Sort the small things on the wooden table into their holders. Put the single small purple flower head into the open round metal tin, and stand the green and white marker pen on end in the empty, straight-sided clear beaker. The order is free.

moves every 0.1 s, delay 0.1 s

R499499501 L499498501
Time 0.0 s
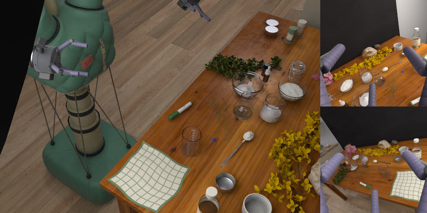C546 R444657447599507486487480403102e364568465 L544654526548507412414482452102e488571604

R499500501 L499500500
R499504501e500507499 L499504500e501506499
R499511500e500513500 L499511500e501514499
R499518500e500521500 L499519500e500521500
R499524500e500526500 L499524501e500527500
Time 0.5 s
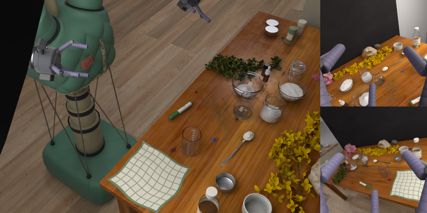C546 R444660447599507486487480403102e364571465 L544657526548507412414482452102e488574604

R499530501e501532497 L499530501e503531499
R499531501e501532494 L499530501e505531499
R499528501e501530495 L499528501e504529499
R499524500e501526497 L499524500e502526500
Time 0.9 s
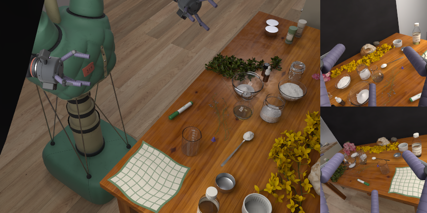C546 R444670448599507486487480403102e364582463 L544668526548507412414482452102e489584603

R499525500e500527499 L499525500e501527500
R499526501e500528499 L498525500e501528500
R499527501e500529500 L498526501e500529500
R499527500e500529500 L499527501e500529500
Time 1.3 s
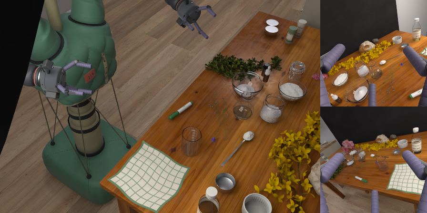C546 R444678447599507486487480403102e364589463 L544676526548507412414482452102e490591603

R499528500e500530499 L499528501e501530499
R499527500e501529499 L499527500e501529499
R499523501e500525500 L499523500e501525499
R499522501e500524500 L499521500e500524500
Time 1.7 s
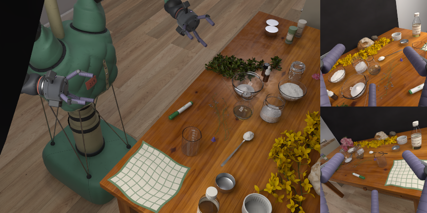C546 R444688447599507486487480403102e364599463 L544686526548507412414482452102e489601603

R499524501e500526500 L499524501e501526500
R499526500e500528500 L499525501e500528500
R499523500e500526503 L499523501e498527500
R499518500e499521506 L499517500e496522500
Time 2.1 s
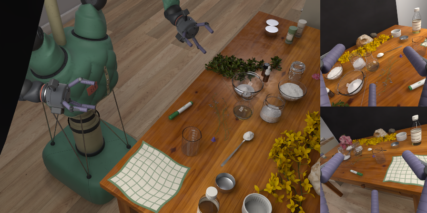C546 R444698447599507486487480403102e364609464 L544695526548507412414482452102e489612604

R499511501e500513505 L499510500e497514500
hold
hold
hold
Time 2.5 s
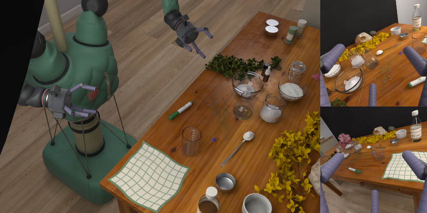C546 R444701447599507486487480403102e364612465 L544699526548507412414482452102e488615604

hold
hold
hold
R507504504503497502496
R518510508507493504488
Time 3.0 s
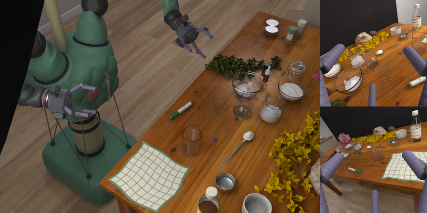C546 R444702447599507486487480403102e364613465 L544699526548507412414482452102e488615604

R533520514512487508500
R545527519516482511479
R553533523518480515500
R557535525518479518480
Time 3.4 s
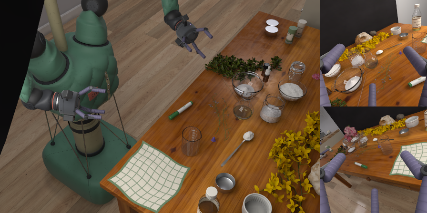C546 R456709452598517503505495400083e372616457 L544699526548507413414482452102e488615604

R558536525516480520500
R558537525515480521489 L499499501
R558537525513481522500
R558537525511482523490
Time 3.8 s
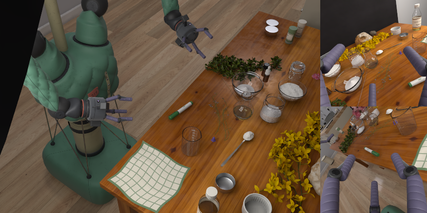C546 R476722461588535532527518405062e390621449 L544699526548507413414482452102e488615604

R557536524509484523500
R554534522506486522495
R544528517504489518500
R533520513502492514500
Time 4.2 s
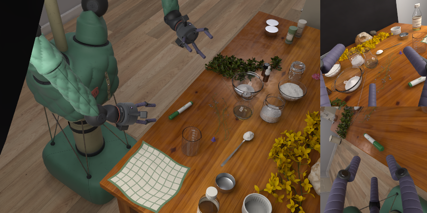C546 R493733468570550551537535414050e407627446 L544700526548507413414482452102e488615604

R519511507
hold
hold
hold
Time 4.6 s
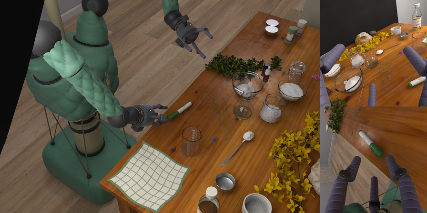C546 R502739471560557556539541417050e418631446 L544700526548507413414482452102e488615604

hold
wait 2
R498498501
R498497501500499500500
hold
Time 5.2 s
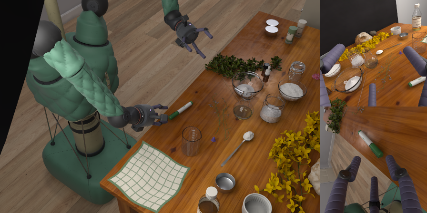C546 R502739471560557556539541417050e417631447 L544700526548507412414482452102e488615604

hold
hold
R505505505500500500494
R512513512500500500487
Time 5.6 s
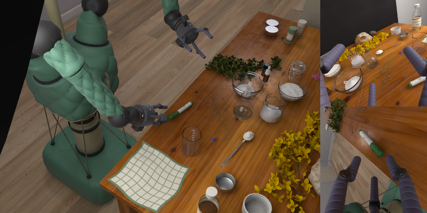C546 R503739471560557557539541418050e418632447 L544699526548507412414482452102e488615604

R519520519
R523523521
R521520519
R516515515500501500491
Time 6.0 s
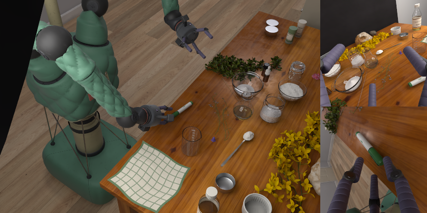C546 R509746477559557557539541418037e424636448 L544700526548507413414482452102e488615604

R509509510
hold
hold
R500499500
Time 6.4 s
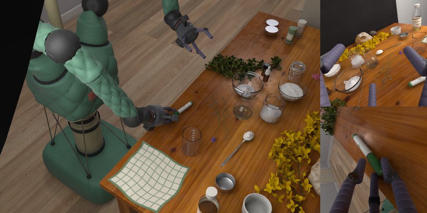C546 R512749480559557557539542418031e429640449 L544700526548507412414482452102e488615604

hold
R499499500499500499469
hold
hold
R499498500500500500500
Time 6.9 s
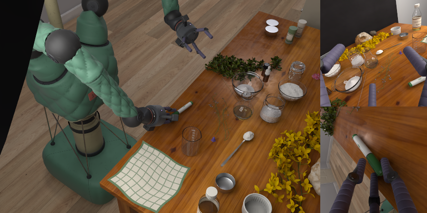C546 R512749480560557556539541417031e429641450 L544700526548507412414482452102e488615604

hold
hold
hold
hold
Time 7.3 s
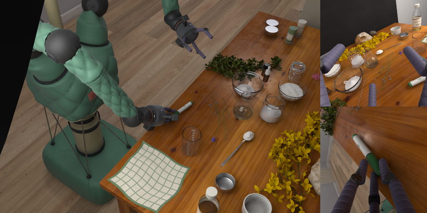C546 R512749480560557556539541417023e429640450 L544700526548507412414482452102e488615604

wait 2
R499487499497500498500
R500473498493501495500
R502452495486501491500
R503438493479501488500
R506435487470500487500
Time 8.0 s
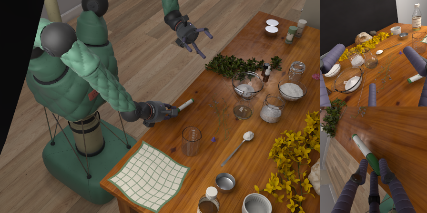C546 R513742480563558551540533414023e425634452 L544700526548507412414482452102e488615604

R507439482462500487500
R509447478458499489500
R510455476456498494500
R510461474456498498500
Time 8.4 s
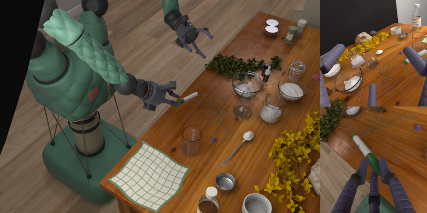C546 R516719473573565522542483411023e410616467 L544700526548507412414482452102e488615604

R512462471453496504500
R513461466448494511500e500491525
R514461464448493518500e516486518
R513466466454492524500e529487512
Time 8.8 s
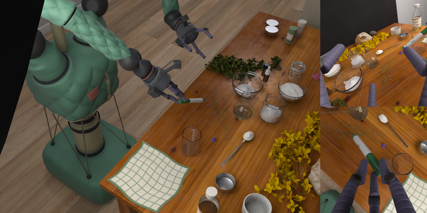C546 R521707462568572486549441436023e408612476 L544700526548507412414482452102e488615604

R511470469460491528500e535490509
R511478469466490533500e543500507
R510484469470488538500
R509491473477488538500
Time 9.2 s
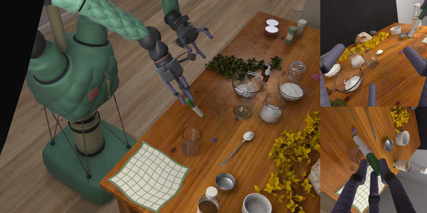C546 R525697451546578457576441473023e421610479 L544700526548507413414482452102e488615604

R508495478484489534500
R505498485491493524500
R502499491496496513500
hold
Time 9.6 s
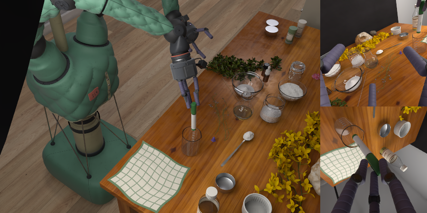C546 R528696445523582447594468490023e431615480 L545700526548507413414482452102e488615604

hold
hold
R499499500
R499501500
R499511500
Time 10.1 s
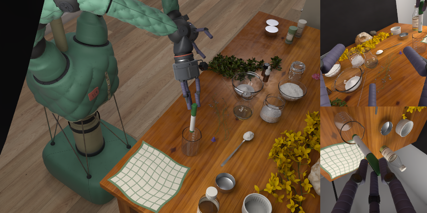C546 R528696444520582447596472492023e433616480 L544700526548507412414482452102e488615604

R499523500
R499539499
R499549499499499500500
R498553500
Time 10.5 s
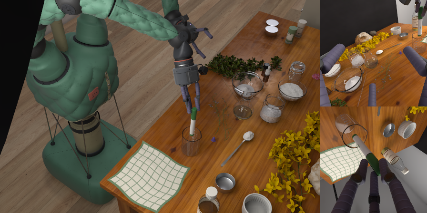C546 R528705444520582447596472492023e437620479 L544700526548507412414482452102e488615604

R499548500500499500500
R498537500
R499525500
R498513500
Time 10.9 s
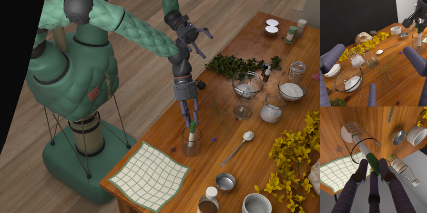C546 R528722444520582446596472493023e441627477 L544700526548507412414482452102e488615604

hold
hold
hold
R499502500501500500510
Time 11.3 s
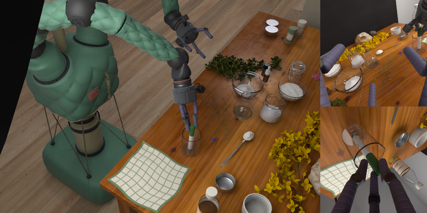C546 R528723444520582446596472493023e441627477 L544700526548507412414482452102e488615604

hold
hold
hold
hold
R499498500500500500500
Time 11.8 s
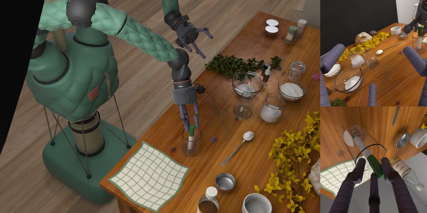C546 R528724444520582447596472493033e441628477 L545700526548507412414482452102e488615604

R498497500
hold
hold
hold
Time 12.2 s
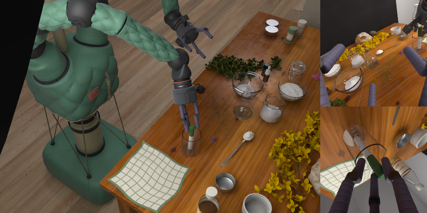C546 R528724444520582447596472493033e441628477 L544700526548507412414482452102e488615604

hold
hold
hold
hold
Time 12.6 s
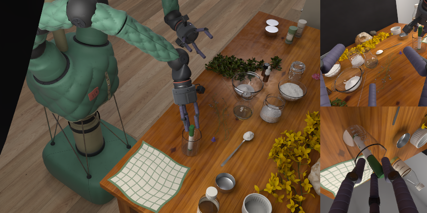C546 R528724444520582447596472493033e441628477 L544700526548507412414482452102e488615604

hold
R497489505
R495481512500501499503
R498478522499505492500
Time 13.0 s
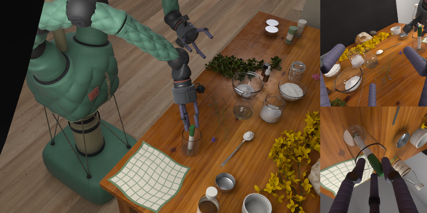C546 R528723444520582447596472493033e441627477 L545700526548507412414482452102e488615604

R504485529498510484510
R514502528499515475500
R522518525500517468500
R527530521502518463505
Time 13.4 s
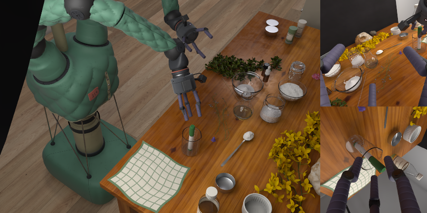C546 R532721454531575441584449480043e440626484 L544700526548507412414482452102e488615604

R528538520505517461500
R526542519507515461500
R521540517507511467500
R515533512506507475500
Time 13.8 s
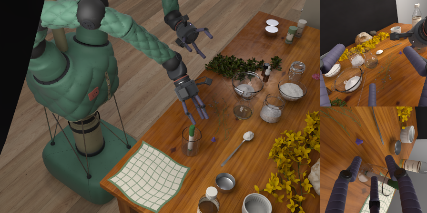C546 R541735461549561438549422463048e446640488 L544700526548507412414482452102e488615604

R508520507504503485500
R503509503502501492500
R500501500
hold
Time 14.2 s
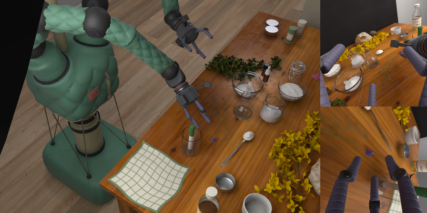C546 R543740463555556438537417458048e447645489 L544700526548507412414482452102e488615604

hold
hold
hold
R505504493500500500492
R511510486500500500483
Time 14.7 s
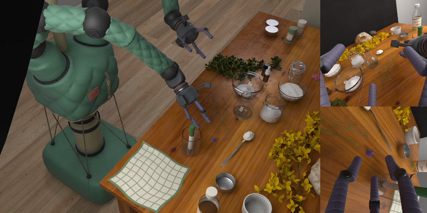C546 R544740462555556438537417458048e447646489 L544700526548507412414482452102e488615604

R518517478
R520520476
R518518478
R514514483500500500491
